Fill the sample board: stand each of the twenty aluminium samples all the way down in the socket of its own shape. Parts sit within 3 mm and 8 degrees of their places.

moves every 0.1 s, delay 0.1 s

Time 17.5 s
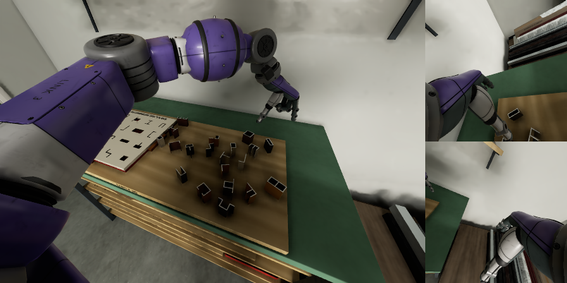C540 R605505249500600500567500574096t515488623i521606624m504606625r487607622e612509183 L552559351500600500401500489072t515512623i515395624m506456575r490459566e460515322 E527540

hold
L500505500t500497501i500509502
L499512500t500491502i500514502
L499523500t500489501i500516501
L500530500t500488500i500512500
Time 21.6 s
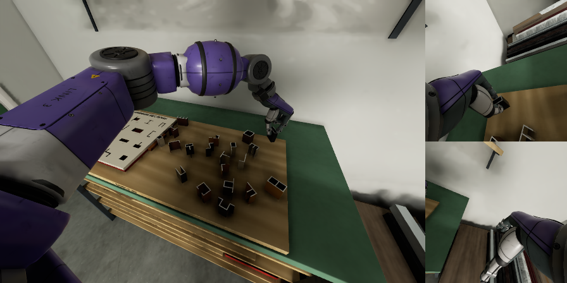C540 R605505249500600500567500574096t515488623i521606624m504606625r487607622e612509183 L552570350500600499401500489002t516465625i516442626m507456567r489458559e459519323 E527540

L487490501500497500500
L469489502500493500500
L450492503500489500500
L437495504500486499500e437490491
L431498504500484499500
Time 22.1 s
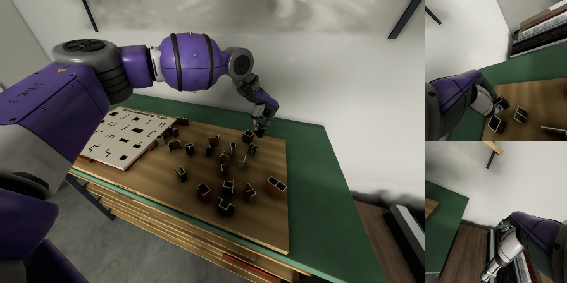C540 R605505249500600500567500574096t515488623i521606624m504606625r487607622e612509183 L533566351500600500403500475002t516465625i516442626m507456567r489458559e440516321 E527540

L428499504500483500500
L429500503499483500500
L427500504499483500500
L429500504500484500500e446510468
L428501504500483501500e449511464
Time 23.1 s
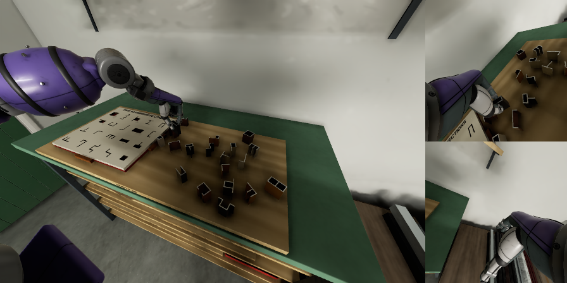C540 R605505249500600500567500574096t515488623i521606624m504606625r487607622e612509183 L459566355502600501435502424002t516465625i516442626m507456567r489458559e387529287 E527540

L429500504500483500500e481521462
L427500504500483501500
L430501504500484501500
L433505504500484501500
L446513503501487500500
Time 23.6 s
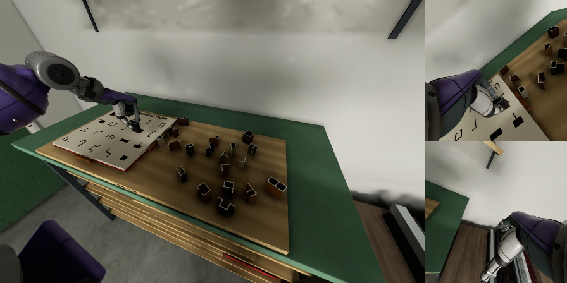C540 R605505249500600500567500574096t515488623i521606624m504606625r487607622e612509183 L423567357502600502459503409002t516465625i516442626m507456567r489458559e379538270 E527540

L463520503501491500500
L481521502
L494517501500499501500
L500511500
L501506500
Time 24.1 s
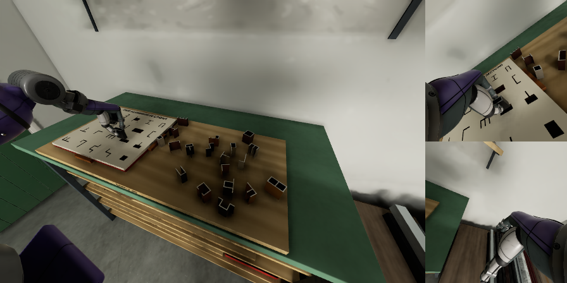C540 R605505249500600500567500574096t515488623i521606624m504606625r487607622e612509183 L413576358501600503467503406002t516465625i516442626m507456567r489458559e378539265 E527540

hold
hold
hold
L500502500
L500505500
L500506499500499500500
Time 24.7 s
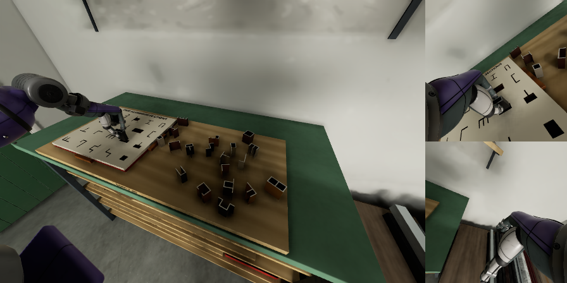C540 R605505249500600500567500574096t515488623i521606624m504606625r487607622e612509183 L413577358501600503467503406002t516465625i516442626m507456567r489458559e378539265 E527540

L500505500
L500504500
L500504500
L500505500
L500505500
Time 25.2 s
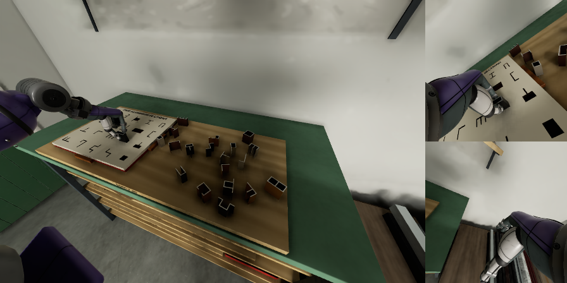C540 R605505249500600500567500574096t515488623i521606624m504606625r487607622e612509183 L413580358501600503468503405002t516465625i516442626m507456567r489458559e378539264 E527540

L500505500
L500504500
hold
L500501500t502493498m500500499
hold
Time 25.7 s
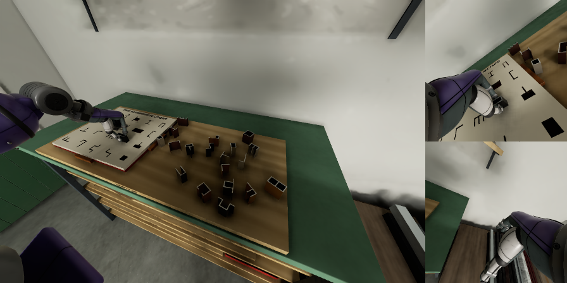C540 R605505249500600500567500574096t515488623i521606624m504606625r487607622e612509183 L413581358501600503468503405002t516465625i516442626m507456567r489458559e378539264 E527540

hold
L500501500t500496499i500504499
Lt499500500i500499500m500500501
Lt500501500
Lt500502500i500499500
Lt500502500i500498500
Lt500503500i499497500
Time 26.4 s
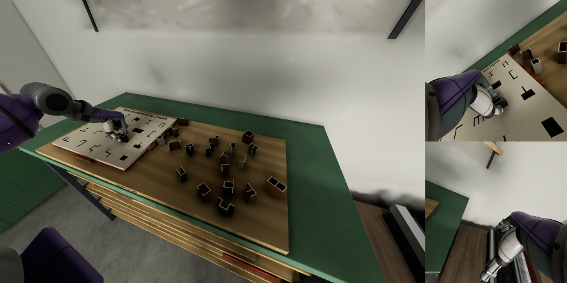C540 R605505249500600500567500574096t515488623i521606624m504606625r487607622e612509183 L413582358501600503468503405005t515468625i516440626m507456567r489458559e378539264 E527540

Lt500505499i499494499m500500502r500501503
L500495500t500503499i499496499m500501504r500501505
L500488500m500501505r500501505
L506480499500503500500r500500504
L514475498500507500500t500501500i500499500m500500502
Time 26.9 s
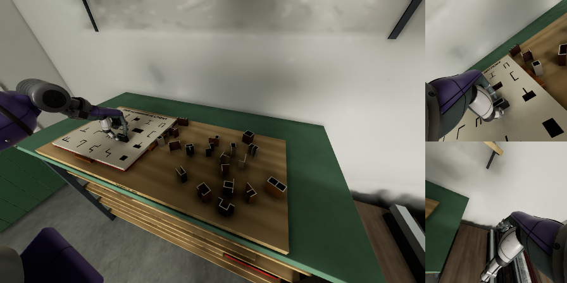C540 R605505249500600500567500574096t515488623i521606624m504606625r487607622e612509183 L414577357501600503466503406011t515471624i515435625m507457572r490460564e378539265 E527540

L530479495500515500500t500507500i500494500m499500502
L548487492499524500500t500512500i500488500
L560495490498530501500t500512500i500488500e508494525
L566498489498532501500t500507500i500493500
L566500489499532501500
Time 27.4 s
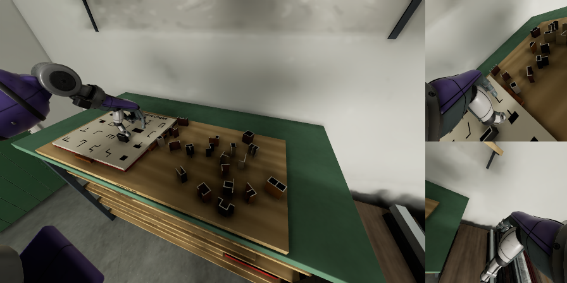C540 R605505249500600500567500574096t515488623i521606624m504606625r487607622e612509183 L438571353501600501431501427030t515484624i515422626m506457574r489459565e381535275 E527540

L563502489499532500500
L556505490499528500500
L546508492499522500500
L530511495500515500500
L515512497500508500500
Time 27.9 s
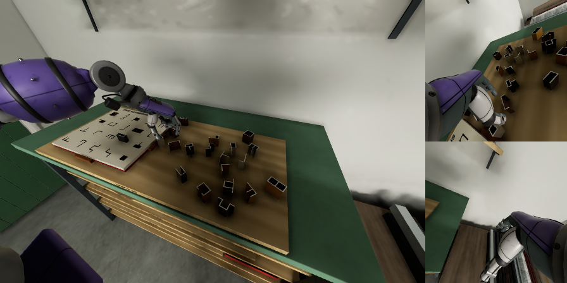C540 R605505249500600500567500574096t515488623i521606624m504606625r487607622e612509183 L464574349500600500407500464030t515485624i515422626m506457574r489459566e389528290 E527540

L504509499
hold
hold
hold
L500504500500500499500
L499509500
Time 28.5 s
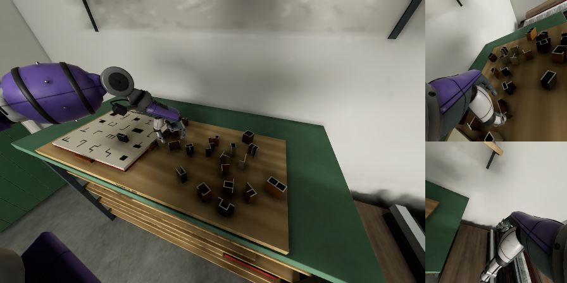C540 R605505249500600500567500574096t515488623i521606624m504606625r487607622e612509183 L465576349500600500406500466030t515485624i515422626m506457574r489459565e389529291 E527540

L499513500
L500515500
L500513500
L500508500t500497500i500503500
L500505500t500494500i500505500
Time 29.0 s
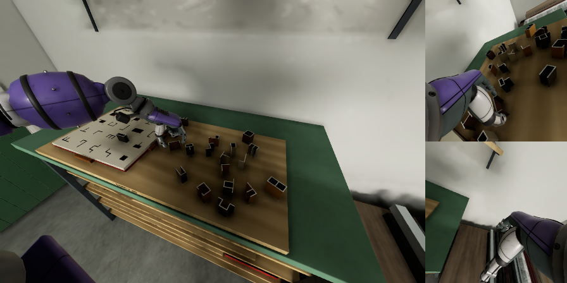C540 R605505249500600500567500574096t515488623i521606624m504606625r487607622e612509183 L465582349500600500406500466030t515485624i515422626m506457574r489459565e389529290 E527540

Li500505500
L500501500t500496500i500505500
Lt500497500i500506500
Lt500499500i500503499
Lt500495499i500505498m501499498r501500498
Li500505499m501500497r500500497
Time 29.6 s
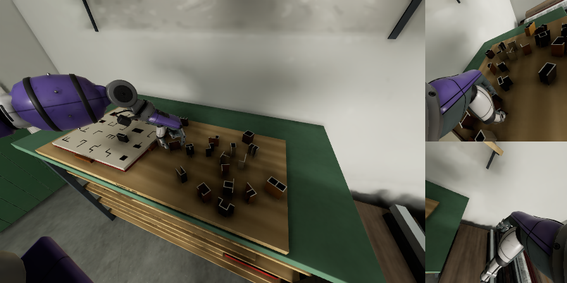C540 R605505249500600500567500574096t515488623i521606624m504606625r487607622e612509183 L465583349500600500406500466023t515480624i515428625m506457574r490459565e389529291 E527540

L500496500t500494499i500505499m500500497r500500497
L500490500m500500497r500500497
L500481500i501506499m500500497r500500497
L500475500m500500497
L500474500
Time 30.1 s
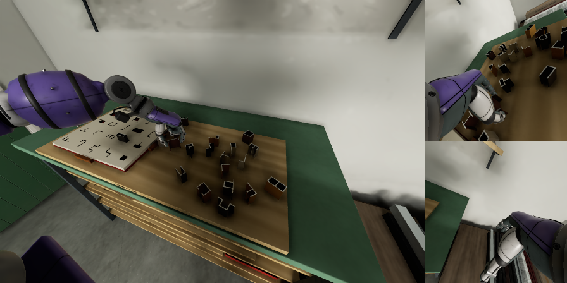C540 R605505249500600500567500574096t515488623i521606624m504606625r487607622e612509183 L465578349500600500406500466022t515479624i515428625m506457569r490459560e389529290 E527540

L500477500m500499498r500499499
L500486500
hold
hold
L500500500
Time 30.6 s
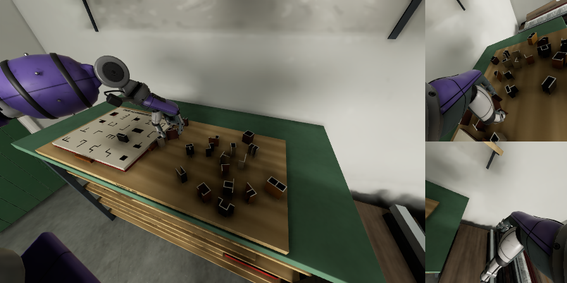C540 R605505249500600500567500574096t515488623i521606624m504606625r487607622e612509183 L465570348500600500406500466023t515479624i515428625m506456566r490458559e389528290 E527540

L500499501500499500500
L496495503500496500500
L489491508500490500500
L475490518500478500500
L461492528500466501500
L451497534500457501500
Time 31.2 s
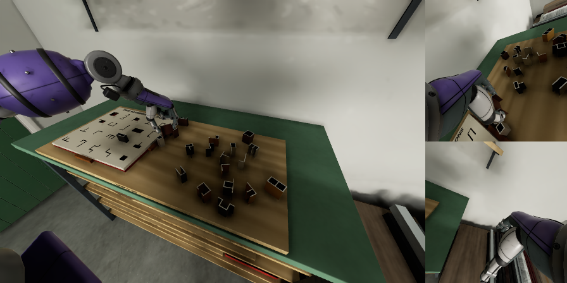C540 R605505249500600500567500574096t515488623i521606624m504606625r487607622e612509183 L455567355500600500420500440023t515479624i515428625m506456566r490458559e387529287 E527540

L448503536500455501500
L456513531500461501500
L468521522500472501500
L484522511500486501500
L495518504
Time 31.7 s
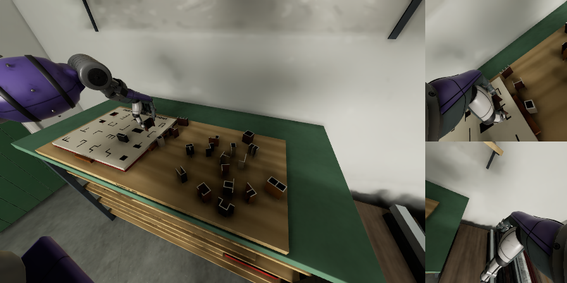C540 R605505249500600500567500574096t515488623i521606624m504606625r487607622e612509183 L436573368500600499464499407023t515479624i515428625m506456566r490458559e386530285 E527540

L500511500
L500506500
hold
hold
hold
L501503499501499500500
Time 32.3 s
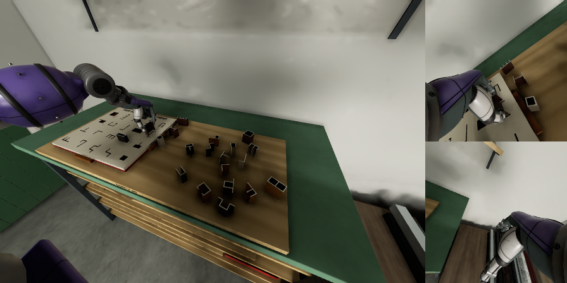C540 R605505249500600500567500574096t515488623i521606624m504606625r487607622e612509183 L436576369499600499464499407023t515479624i515428625m506456566r490458559e386530285 E527540

L500505499
L500506499
L500505500
L500505500
L500504500
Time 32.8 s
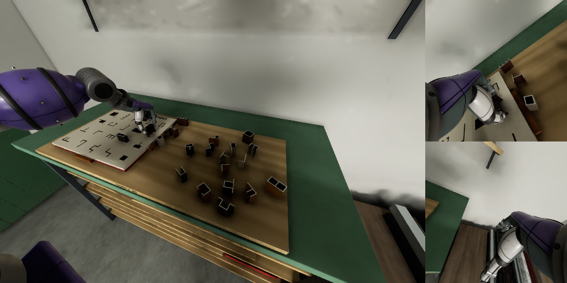C540 R605505249500600500567500574096t515488623i521606624m504606625r487607622e612509183 L436579368499600500465499406023t515479624i515428625m506456566r490458559e385531284 E527540

L500504500
L500505500
L500505500
L500505500
hold
